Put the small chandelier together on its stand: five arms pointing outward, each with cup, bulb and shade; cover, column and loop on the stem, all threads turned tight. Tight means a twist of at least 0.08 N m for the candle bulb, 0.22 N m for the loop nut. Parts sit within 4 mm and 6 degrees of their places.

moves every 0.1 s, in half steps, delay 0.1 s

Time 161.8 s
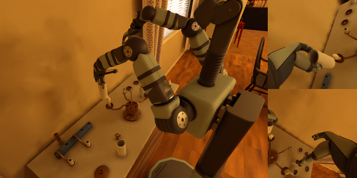C536 R489580465500600500430500571081t513489603i520589604m505590605r491534555e570546434 L444632440501600499551499414045t512490604i520432606m506433605r492464547e501550375

L517504522
L508500511
L506500505
hold
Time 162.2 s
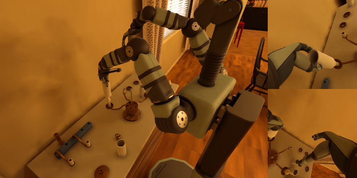C536 R489579465500600500430500571081t513489603i520589604m505590605r491534555e570546434 L448633446501600499549499413045t512490604i520432606m506433605r492464547e502551379

hold
hold
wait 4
L500496497t502485498
hold
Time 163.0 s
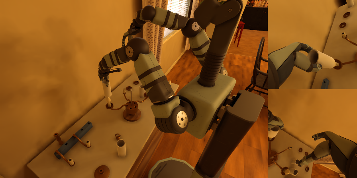C536 R489579465500600500430500571081t513489603i520589604m505590605r491534555e570546434 L448634446501600499549499413045t512490604i520432606m506433605r492464547e502552379

hold
hold
L500502497
L499508496503500500500
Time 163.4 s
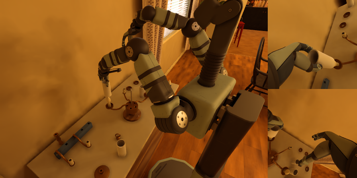C536 R489579465500600500430500571081t513489603i520589604m505590605r491534555e570546434 L448634446501600499549499413045t513490604i520432606m506433605r492464547e502552379

L496520495
L495534494504500499500
L499550496
L503562498
